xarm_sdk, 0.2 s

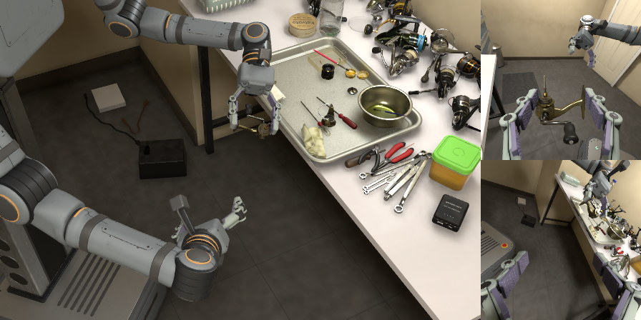R 515 -108 151, -20 87 -45, 81 40 42, 103. L 526 128 177, 26 -92 -30, -91 -34 23, 77. Camera 792 -751 1037, -22 65 -73, 95 31 -1
right.set_servo_cartesian([515.1, -108.2, 150.6, 136.6, -52.1, 153.3])
right.set_gripper_position(826)
left.set_servo_cartesian([525.6, 128.4, 177.1, 143.1, -67.7, -34.9])
left.set_gripper_position(618)

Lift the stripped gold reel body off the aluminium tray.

right.set_servo_cartesian([513.5, -95.5, 150.1, 132.9, -62.2, 150.9])
left.set_servo_cartesian([517.2, 80.2, 178.8, 127.8, -77.3, -25.8])
left.set_gripper_position(585)
